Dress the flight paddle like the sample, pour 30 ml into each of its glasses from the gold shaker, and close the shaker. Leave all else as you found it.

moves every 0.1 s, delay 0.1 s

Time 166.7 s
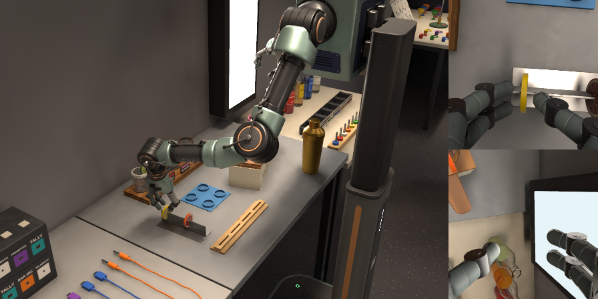C528 R541666730460588525425453546047t500467646i512532647m488532647e636646703 L452723566507596526587507451019t500519646i512482647m488482647e520643525

hold
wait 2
Lt500501500
Lt500496500i500505499m500504500
Li500506499m500505500
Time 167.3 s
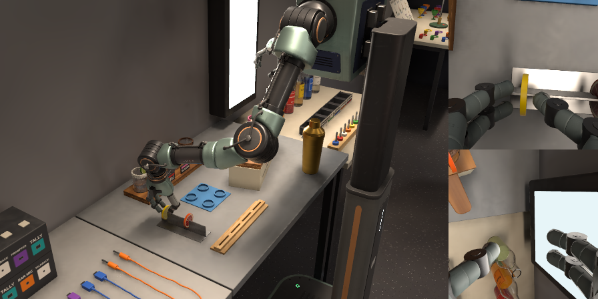C528 R541666730460588525425453546047t500467646i512532647m488532647e636646703 L452724566507596526587507451019t500519645i512482647m488482647e520644526

Lt500496500i500506500m500505500
Lt500495500i500505500m500505500
Li500505500m500505500
Lt500496500i500505500m500505500
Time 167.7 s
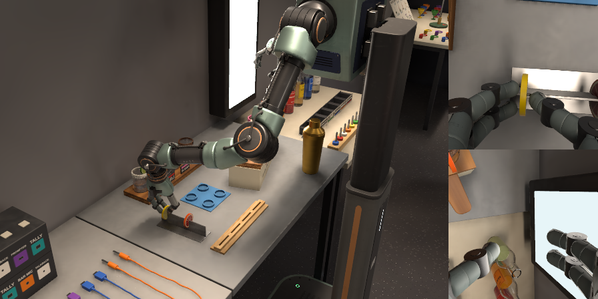C528 R541666730460588525425453546047t500467646i512532647m488532647e636646703 L452724566507596526587507451009t500514645i512488647m488487647e520644526

Lt500495500i500505500m500505500
Lt500499500i500501500m500501500
Lt500497498i500503498m500503498
Lt500494497i500505497m500505497
